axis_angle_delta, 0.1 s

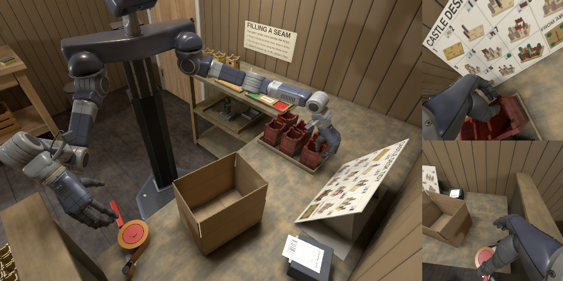R 572 -260 303, -17 49 -86, 99 9 -14, 96, tips 15 -12 123, 21 106 124, 4 107 125, -13 107 122, -29 105 102. L 598 582 119, -19 2 -98, -89 -42 17, 16, tips 15 -31 124, 23 -62 126, 6 -62 126, -10 -41 66, -22 -39 59. Base. Camera 1048 -147 862, -67 31 -67, 44 90 -3

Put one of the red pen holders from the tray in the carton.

right position: 0.0 0.0 0.0; thumb: 0.0 0.0 0.0; index: 0.0 0.0 0.0; middle: 0.0 0.1 0.0; ring: 0.0 0.0 0.0; little: 0.0 0.0 0.0
left position: 0.1 -0.1 -1.2; rotation: 0.67 -0.75 0.03 0.1; gripper: 1.6; thumb: 0.0 0.0 -0.1; index: 0.0 0.0 0.0; middle: 0.0 0.0 0.0; ring: 0.0 0.0 0.0; little: 0.0 0.0 0.0
base: 0.0 0.0 0.0
